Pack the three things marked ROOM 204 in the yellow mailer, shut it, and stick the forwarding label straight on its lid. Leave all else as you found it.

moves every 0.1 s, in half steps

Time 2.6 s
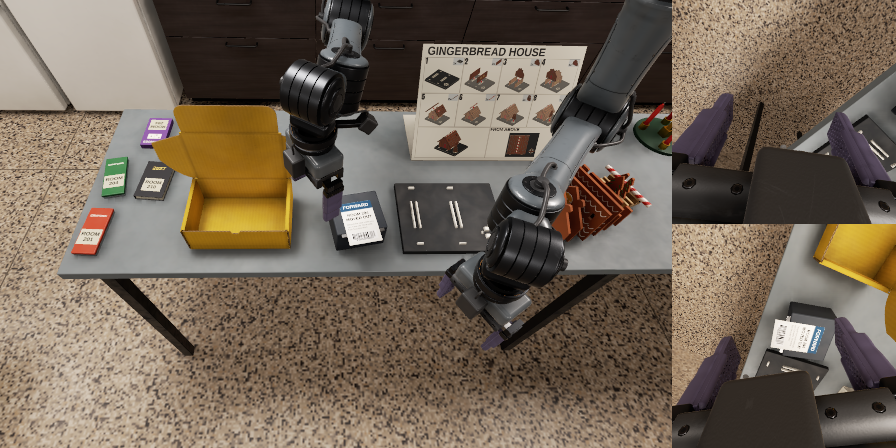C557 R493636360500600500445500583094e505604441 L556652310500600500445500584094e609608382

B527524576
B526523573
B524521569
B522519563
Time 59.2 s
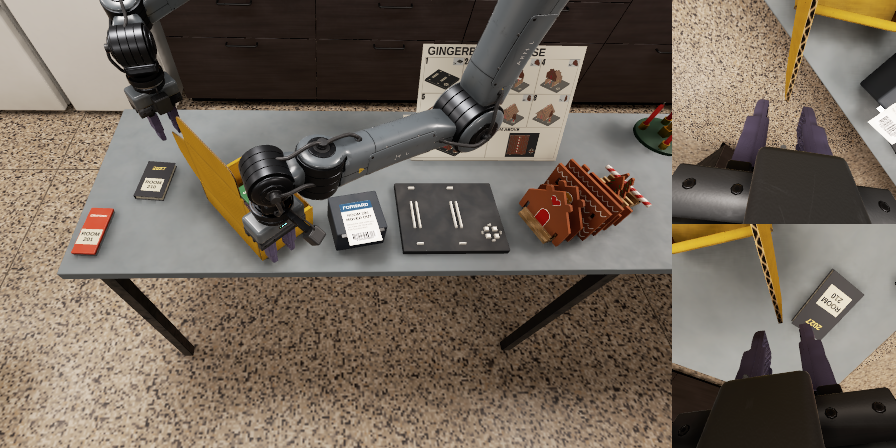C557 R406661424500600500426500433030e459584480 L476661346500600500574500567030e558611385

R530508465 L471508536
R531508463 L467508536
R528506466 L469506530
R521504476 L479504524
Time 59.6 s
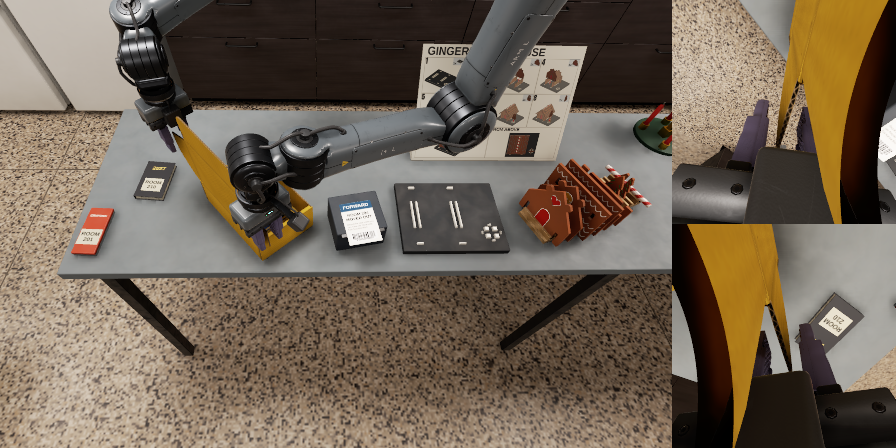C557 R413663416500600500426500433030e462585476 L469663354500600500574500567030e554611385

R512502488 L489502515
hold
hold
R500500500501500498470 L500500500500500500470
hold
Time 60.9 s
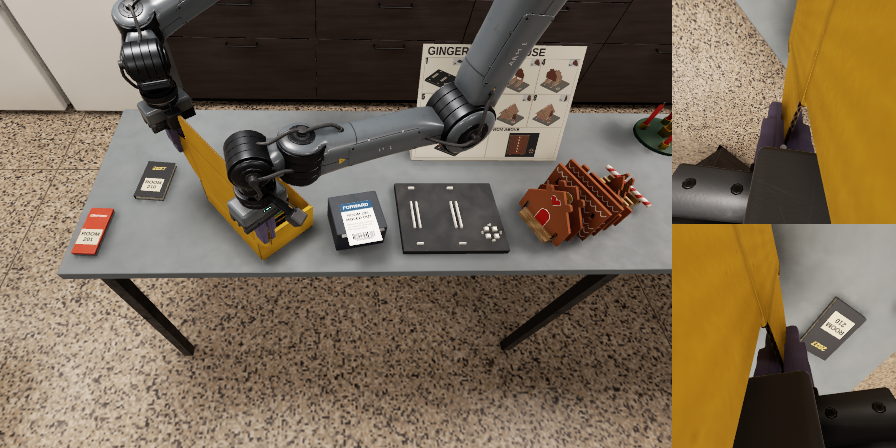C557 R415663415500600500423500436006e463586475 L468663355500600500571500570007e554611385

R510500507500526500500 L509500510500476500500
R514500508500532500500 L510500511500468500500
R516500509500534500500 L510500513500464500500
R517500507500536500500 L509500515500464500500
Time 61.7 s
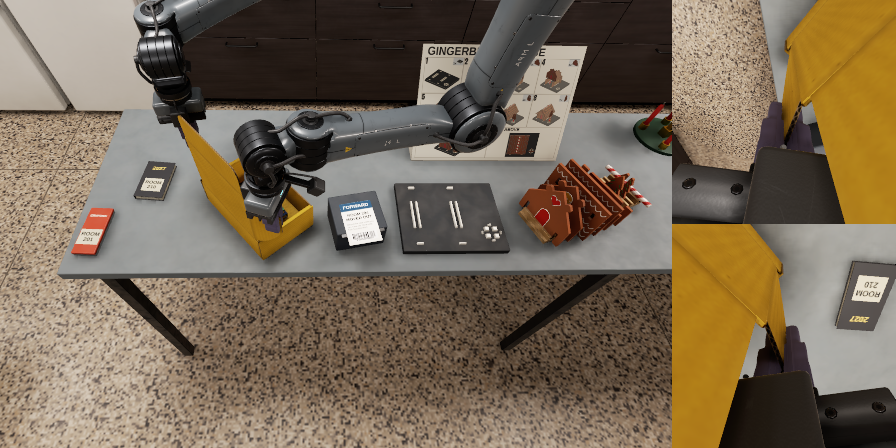C557 R421663418500600500401500483006e473594478 L472663361500600500527500596007e559611385

R517500501500536500500 L504500517500464500500
R518500499500538500500 L502500516500464500500
R518500499500536500500 L502500516500464500500
R519500497500536500500 L499500517500464500500
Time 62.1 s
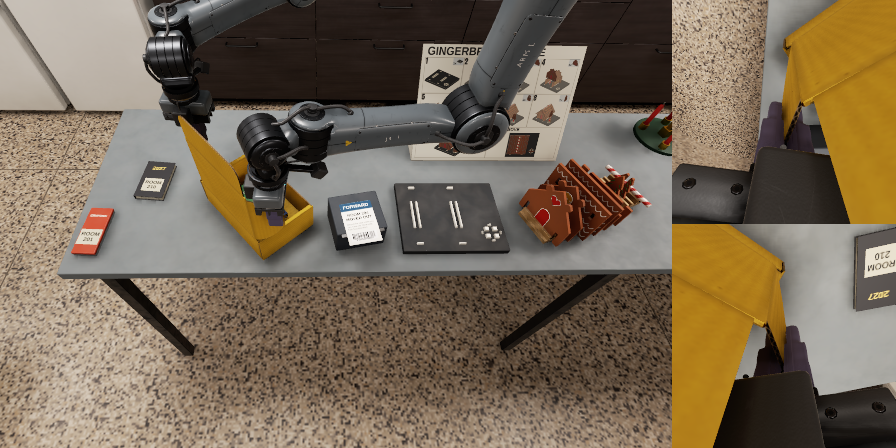C557 R425663418500600500401500511006e479598478 L473663365500600500499500600007e560611385

R517500496500536500500 L499500517500464500500
R518500495500536500500 L497500516500464500500
R516500494501536498500 L497500518502464501500
R516500494501536498500 L495500517502464501500
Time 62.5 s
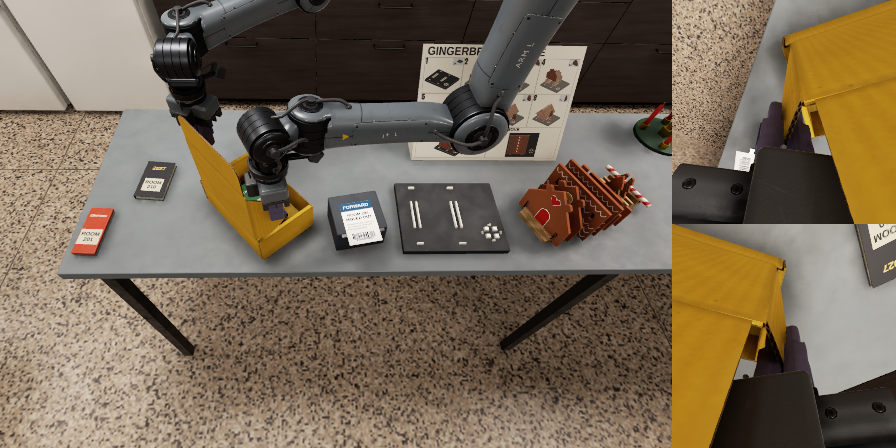C557 R428663417500600500408500538006e485601477 L472663369500600500472500596007e560611384

R516500494500536500500 L493500517500464500500
R517502492500536500500 L493500517500464500500
R516502489497536501500 L493500517499464502500
R517504492494534504500 L495502517498466506500
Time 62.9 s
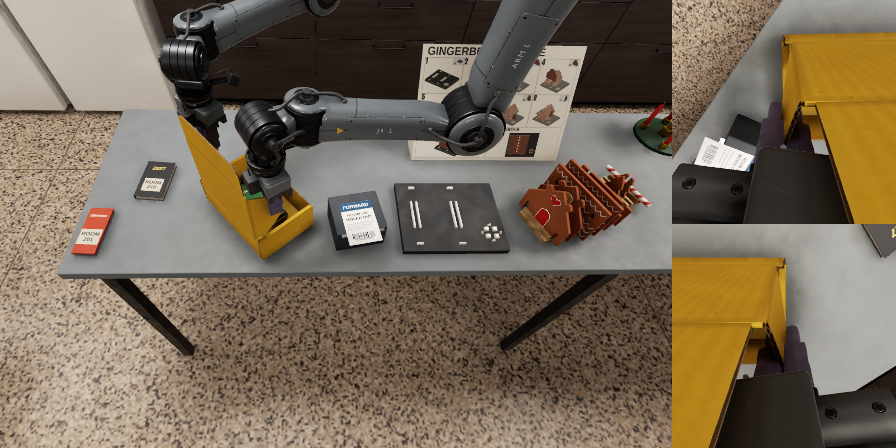C557 R432663415499600499422500562006e490603478 L471664372499600499446500584007e559611383

R518506495492532508500 L497506518494468508500
R519510497489532510500 L500508520493468512500
R517514501483526514500 L505512519488476519500
R517518505479518519500 L507518518483484523500
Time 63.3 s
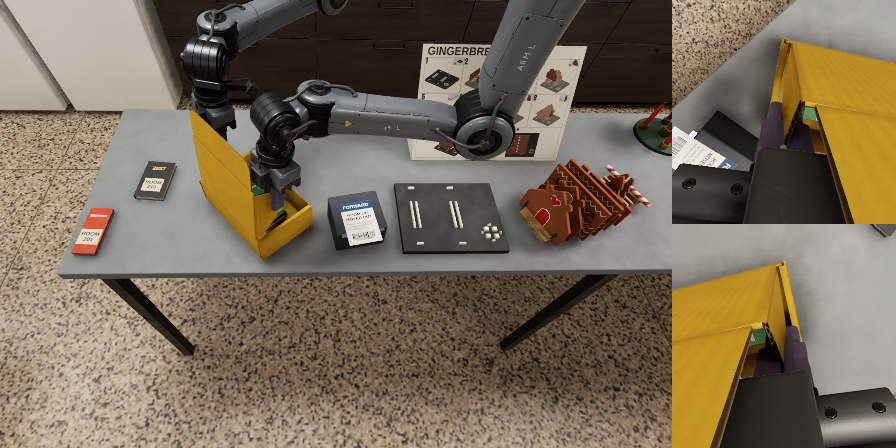C557 R435666415488599489437501577006e495607487 L471666376488599489430499572007e563611381

R518522510477510523500 L510520517480488526500e540500483
R517522512476506525500 L513522516480494526500e537498481
R515524511476502525500 L513524515478498525500e534498482
R513528510475500526500 L514528513477498527500e529498484
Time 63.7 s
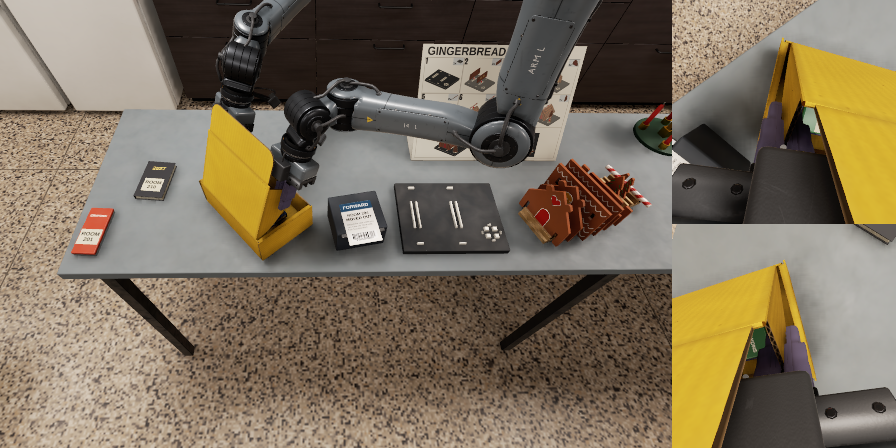C557 R439670417470591472439504579006e494608510 L473671379470591472427497569007e571611376

R513528510477500527500 L510528511477500527500
R512528512477500527500 L511528509477500527500
R509528508478500525500 L510528507478500525500
R506526507481500524500e500494520 L508526506479500524500
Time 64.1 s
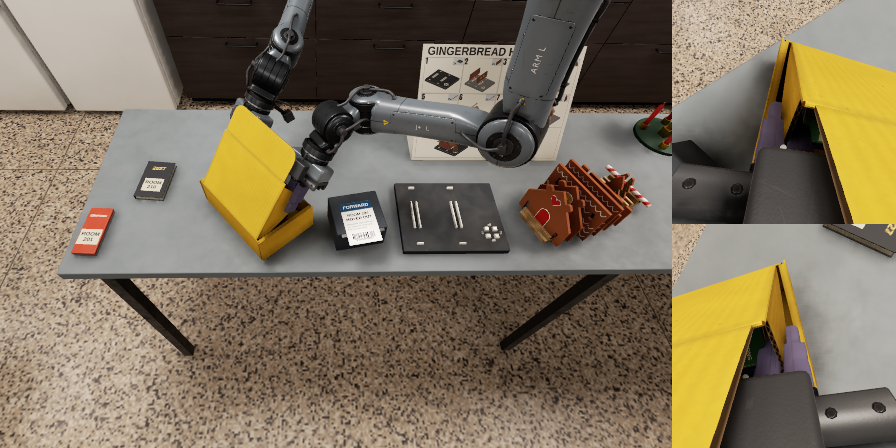C557 R441677419452576457438506579006e490604524 L475677381453577457428495569007e575611377

R502520505486500518500 L505520504483500519500
R501514503490500513500 L503514503490500513518
L501508503495500507500
R500502500
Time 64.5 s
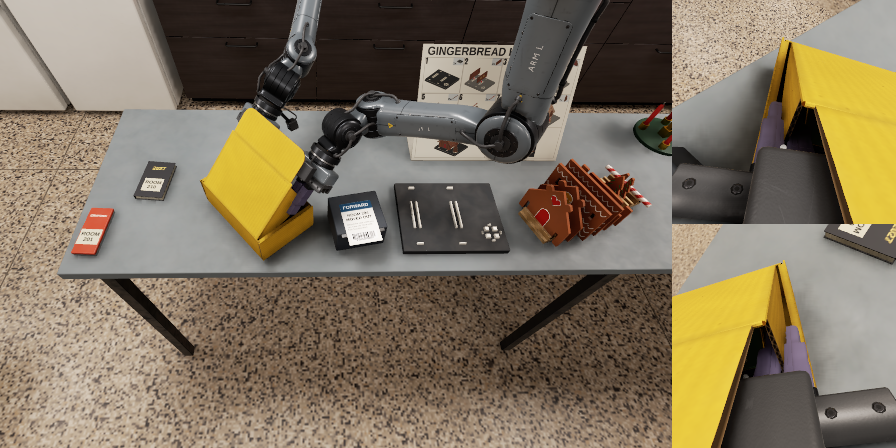C557 R442679420446569451437506578006e491604526 L476679382447569452429494570009e576611379

hold
hold
hold
L502498501
L515492511499502497500
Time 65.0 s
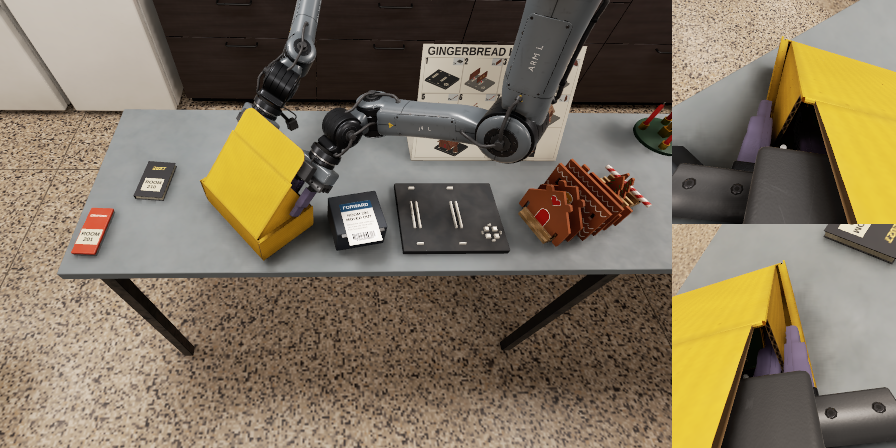C557 R442679420447570452438506578006e491604526 L477679382447570452429494570025e576611379

L532482522500504496500
L552474527502506490500
L565468517505506485500e541492481
L561468485511506479500
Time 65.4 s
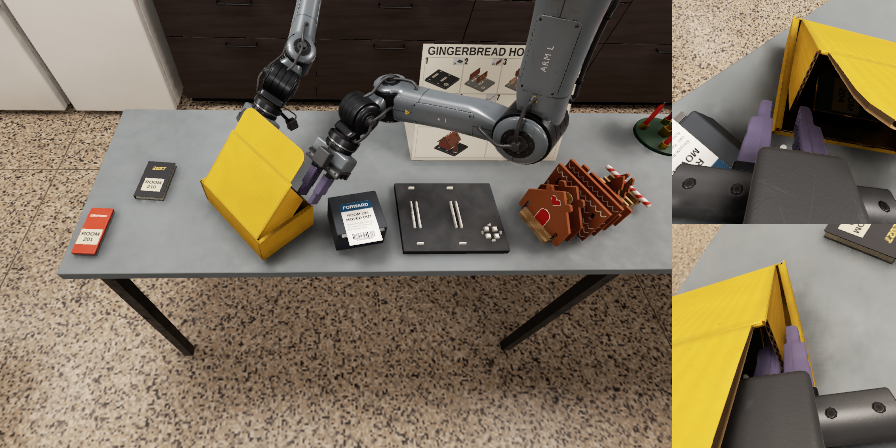C557 R442679420447570452437506578006e491604526 L488673387451576456432498573025e583610378

L544468454516506474500
L510464446520504474500
L481462453522500475500
L464460458522500475500
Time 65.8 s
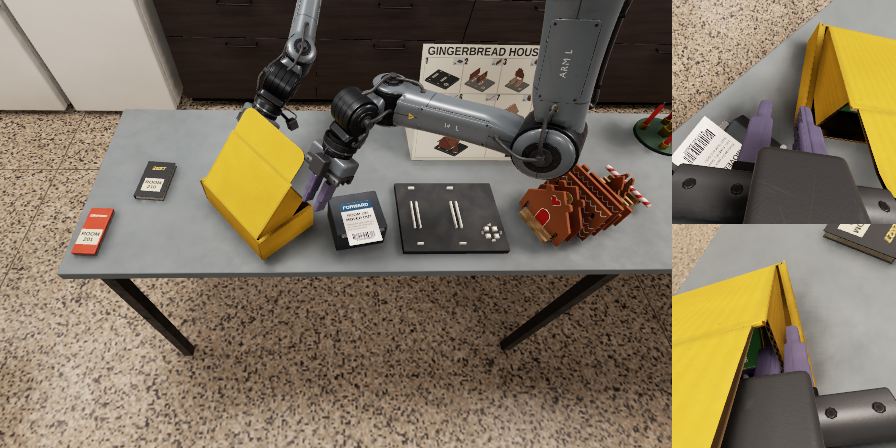C557 R442679420447570452438506578006e491604526 L489665376466589470433500574025e586607367

L458462462522500475540
L447474472523500473540
L433490488522500475540
L421508505521500476540
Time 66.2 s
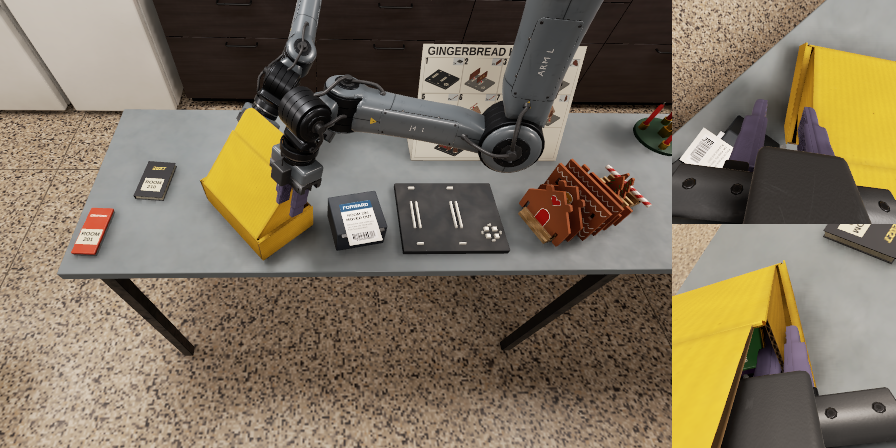C557 R442679420447570452438506578006e492604526 L477661371485598486433500574040e573610373

L417520516518498478540
L418526523518500479540
L432528525516500483532
L470528524509500489500
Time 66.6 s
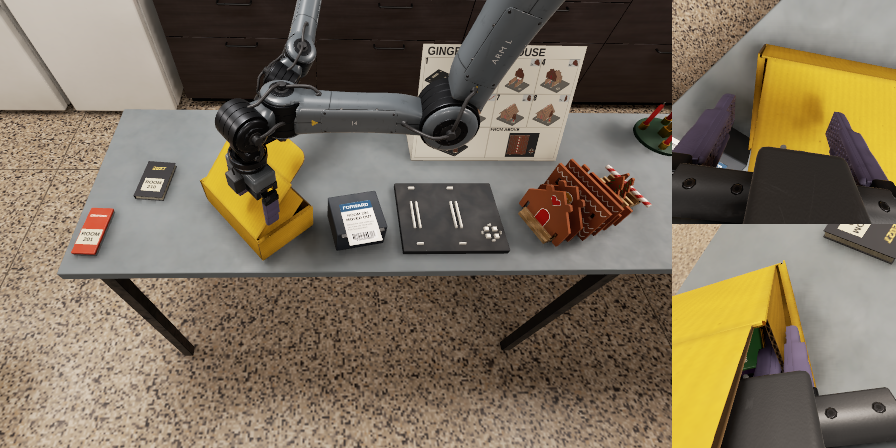C557 R442679420447570452438506578006e491604526 L461666376499600500433500574094e549610385

R500500500500500500518 L501526518
L511518509500500500500
hold
hold
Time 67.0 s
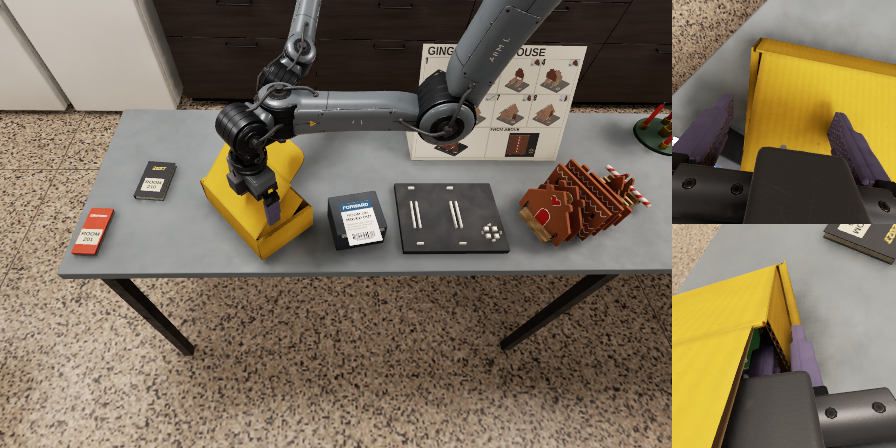C557 R442679420447570452438506578023e491604526 L462669378500600500433500574093e548609388

hold
hold
R501498503
R514486513
R527472527502498501500
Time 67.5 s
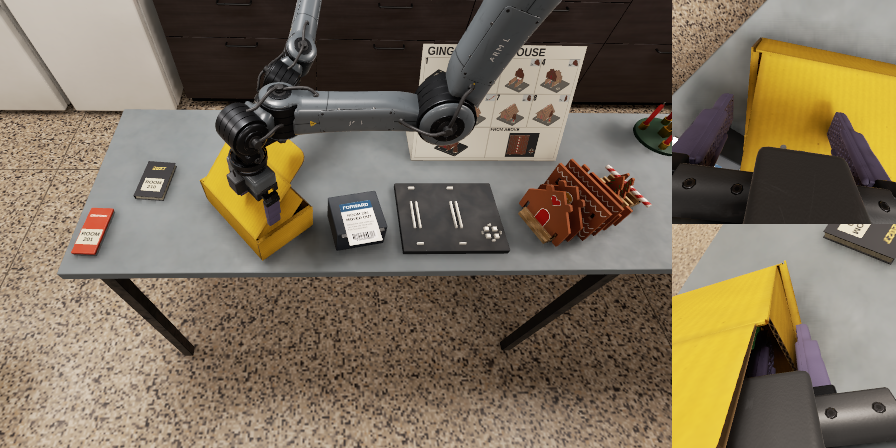C557 R443678421447570452438506578024e492604527 L462669378500600500433500574094e548609388

R544456543504496500500
R555444550507496499500
R562438553511496496500
R565436550513496490538e499468556 L503504503
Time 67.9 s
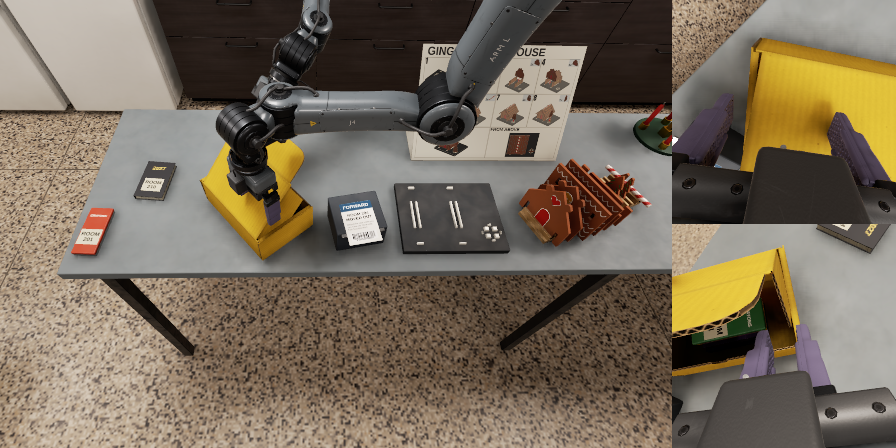C557 R454666431449573454435503576024e494598540 L462669378500600500433500574094e548609388

R570442544517496486500 L509516508
R571452527521496483500 L516532513
R575480489523496477500 L521544516
R571506452525498474500 L520548515
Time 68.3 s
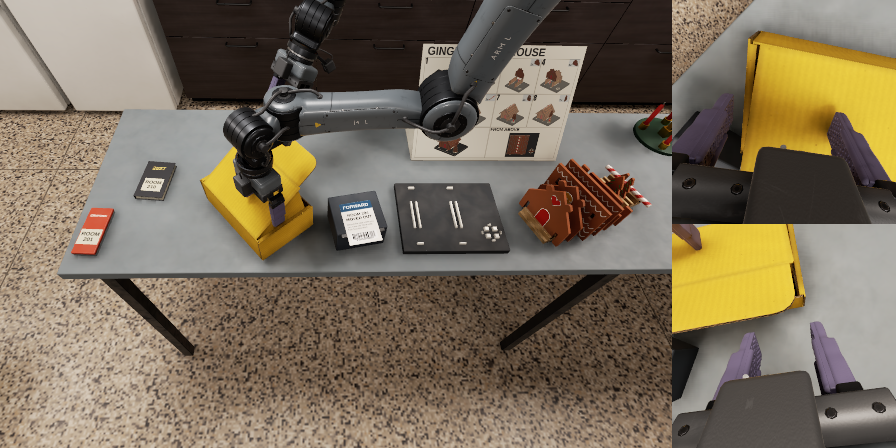C557 R469656436461585464433500574057e495597544 L464675380500600500433499574094e550610391

R567522431525500472500 L514542508
R560530432525500474500 L508536506
R540550443522500475500 L506524502
R518566460518500478500
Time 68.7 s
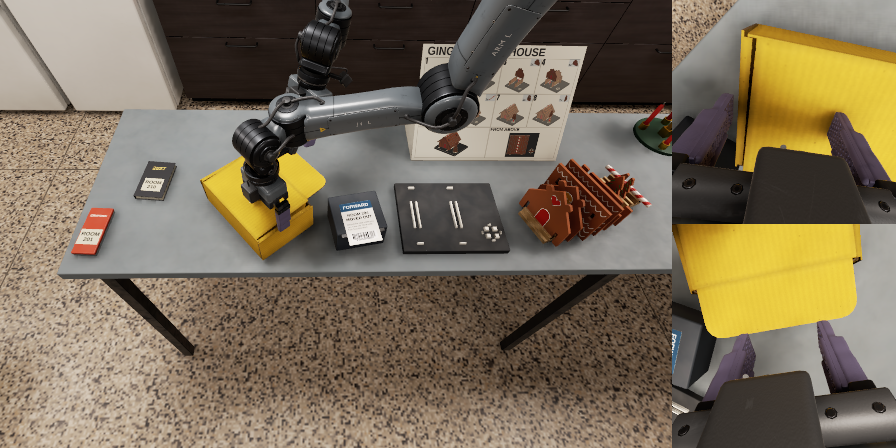C557 R481662424476595479433500574062e507609522 L466681382499600500433500574094e550610395

R504562476514500482500
R496544489508500491500
R496524498
hold
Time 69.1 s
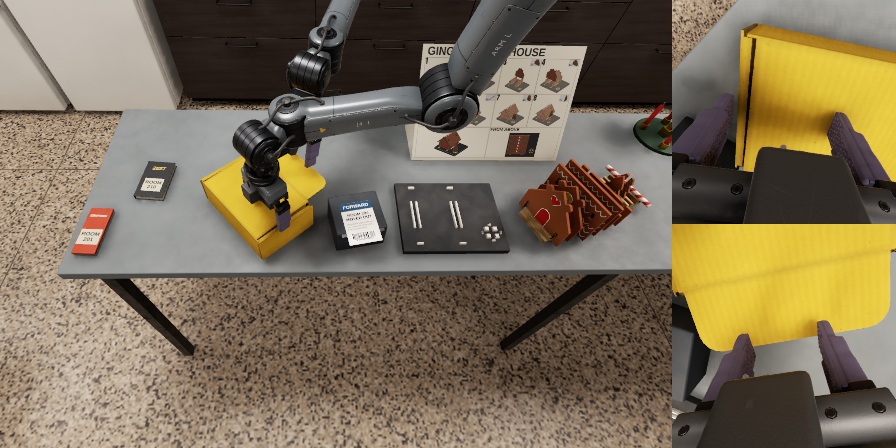C557 R481674419487598488433500574062e515611512 L466682382499600500433499574094e550610396

R500500500500500500500
hold
L503498499
L494480493498498499500
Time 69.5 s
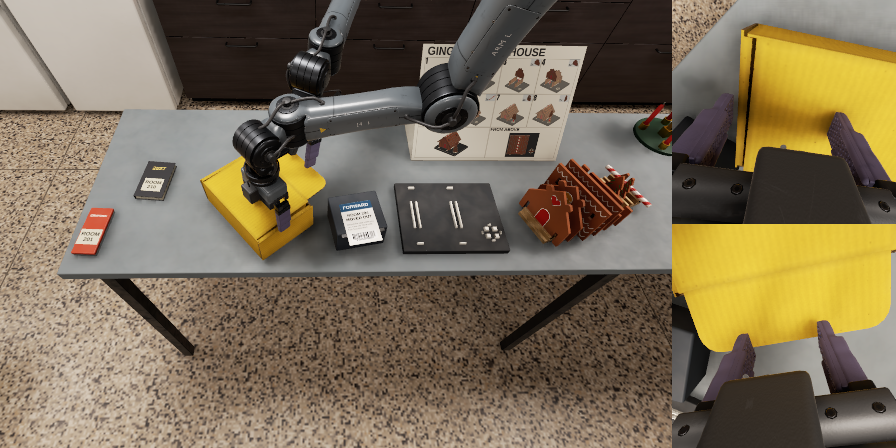C557 R481674419487598488433500574062e515611512 L466682382500600500433500574094e551610395

L479464484496496498500
R498508499 L455474467489488495500
R496518498 L438496458481478494500
R496522500 L434512456479474493500
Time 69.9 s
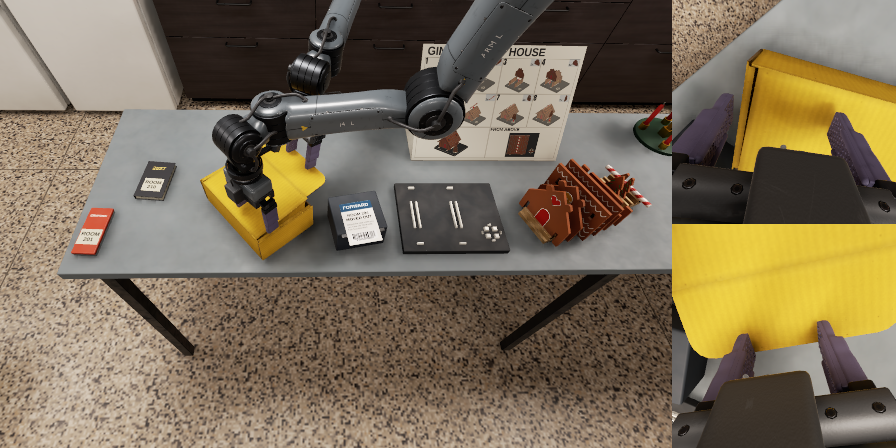C557 R481676419487598488433500574062e515611512 L458677375503600492426508567094e540607389

R497522501 L444522463481476494500
R500522500 L471532481
R500522500 L497536501
R501528498 L508526506500500500500
